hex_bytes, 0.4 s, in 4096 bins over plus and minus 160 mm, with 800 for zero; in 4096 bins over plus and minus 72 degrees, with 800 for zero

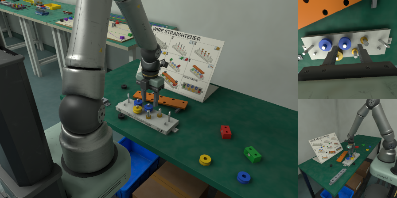R 10 550 844, 0 100 0, 78 0 -62, 52. Base. Camera 627, 1 54 84, 100 -1 0

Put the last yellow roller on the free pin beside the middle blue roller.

6FCB8B731800800800871800800800
